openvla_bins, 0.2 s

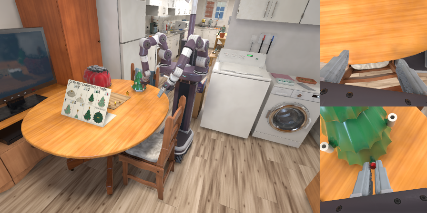R -178 -222 1829, -21 45 87, 93 -18 32, 12. L 23 -99 1341, -45 65 61, 60 -29 75, 94. Base. Camera 822, 6 -86 -50

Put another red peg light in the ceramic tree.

132 130 119 128 128 128 0 128 128 128 128 128 128 255 128 128 128
